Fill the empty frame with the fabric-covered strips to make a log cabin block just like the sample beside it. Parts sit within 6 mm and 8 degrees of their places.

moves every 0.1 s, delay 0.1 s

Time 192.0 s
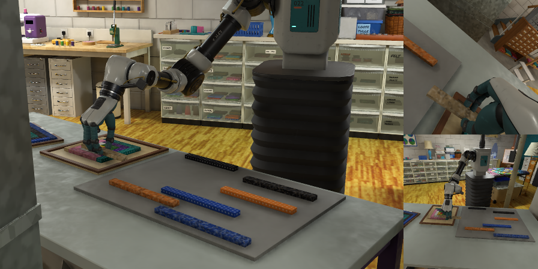C515 R430603590506600507436509423018t514529624i524562625m506562625r490542557l478542552e486566672

R459501531502500498500
R465504527502500499500
R472505520502500500500
R481505514501500500500
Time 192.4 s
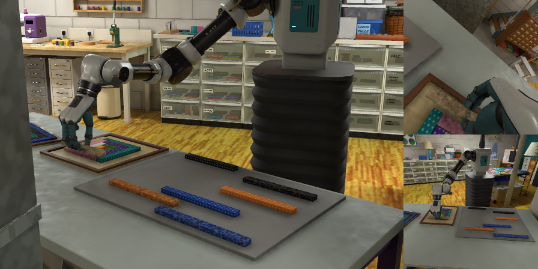C515 R414605601508599510437513424018t514529624i524562625m506562625r490542558l478542552e479558675

R490504508
R497502504
hold
hold
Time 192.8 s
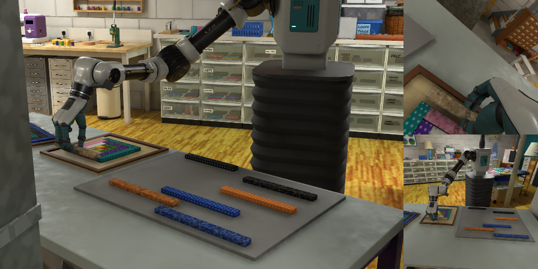C515 R411607603508599510437513424018t514529624i524562625m506562625r490542558l478542552e478557675

R500504500504501497500
R499509499506502494500
R501508499505502495500
R504504502504501497500
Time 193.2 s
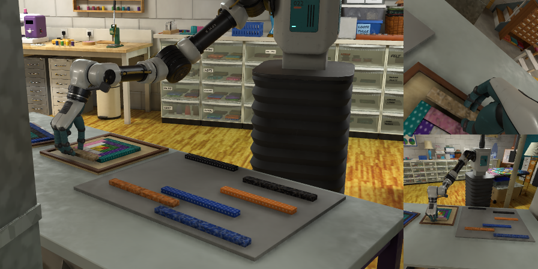C515 R411610603515598515436521426018t514529624i524562625m506562625r490542558l478542552e479557667

R505501504
R504499504t501508498
R502499503
hold
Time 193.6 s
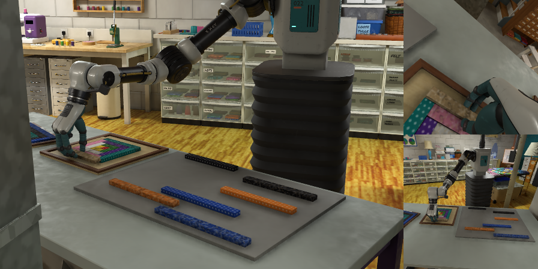C515 R412611604516597518436524427018t514529624i524562625m506562625r490542558l478542552e479557668

hold
R501498500
R501498500
hold
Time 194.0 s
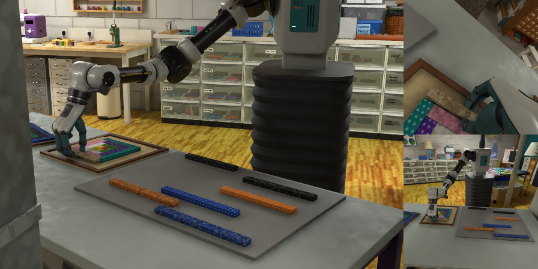C515 R412611604516597517436524427018t514529624i524562625m506562625r490542558l478542552e479557667

Rt501505498i500498499m500498499
Rt500502500i500499500m500499500
Rt500499500i500501500m500501500
Rt500497500i500503500m500503500
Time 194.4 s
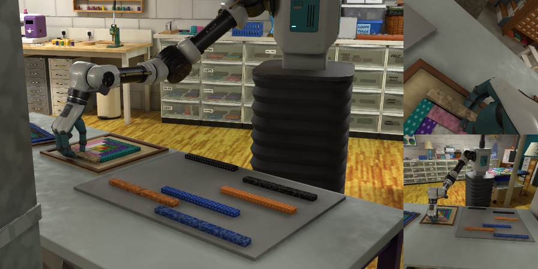C515 R412611604516597517436524427020t514528625i524562625m506563626r490542558l478542552e479557667

Rt500497500i500504500m500504500
hold
Rt501500500i500502500m500502500r500498503l500500502
Ri500501500r500497504l500500503
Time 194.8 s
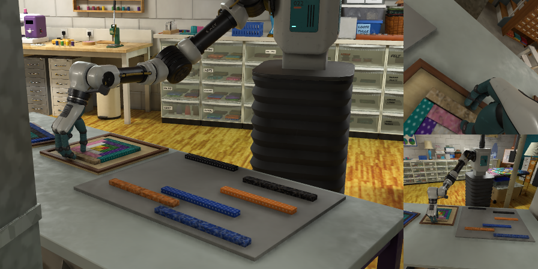C515 R412611604516597517436524427026t514525624i524566625m506567626r490542558l478542552e479557667

R501497501r500499506l501498505
R501491501l500499503
R503485501r500501503
R508483502499501501500r500500502l500500502
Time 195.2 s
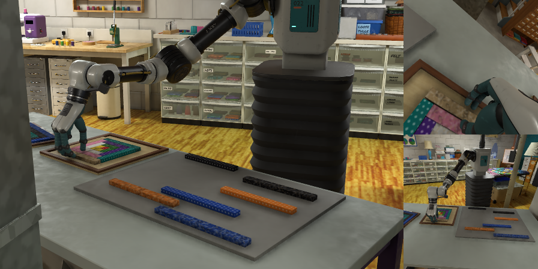C515 R412609604516597517436523427026t515526624i524567625m506567625r490540564l478540557e479556668

R516485505499502501500r500500502
R526487508498504502500
R534489510497505504500l500499501
R542492512496506505500
